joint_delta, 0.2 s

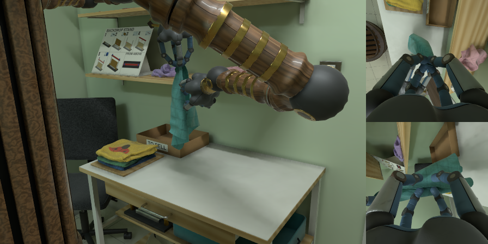R joints 64 59 -112 122 35 -24 -116, 642 8 363, 52 77 -38, -73 17 -66, 36, tips 0 -28 179, 28 0 179, 0 28 179, -28 0 179. L joints 29 95 -90 121 -105 97 138, 622 56 499, 34 16 -93, 61 71 35, 0, tips 0 12 177, 10 2 176, -1 -7 174, -13 -2 177. Torso joints 521. Base. Camera -357 -725 617, 76 59 -28, 61 -79 -4

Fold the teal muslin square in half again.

R497482494483494506487500i500500500m500500500r500500500 Lt500480486i473498480m501524482r531502478 B500500500
